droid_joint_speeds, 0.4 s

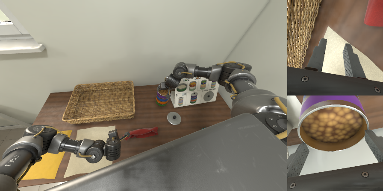R joints 65 49 -86 100 -62 -41 -37, 559 -355 191, 44 -11 -89, 22 98 -2, 100. L joints 52 19 -128 115 20 -92 17, 363 100 96, 62 2 -79, -79 -1 -62, 30. Torso joints 928. Base. Camera 113 -20 815, 56 -19 -80, -32 -95 0

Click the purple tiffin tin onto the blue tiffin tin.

[0.20, 0.06, 0.09, 0.30, -0.44, 0.03, 0.38, 0.09, 0.07, -0.04, -0.13, 0.04, -0.01, -0.04, 0.14, 0.72, 0.002, 0.000, 0.000, 0.002]
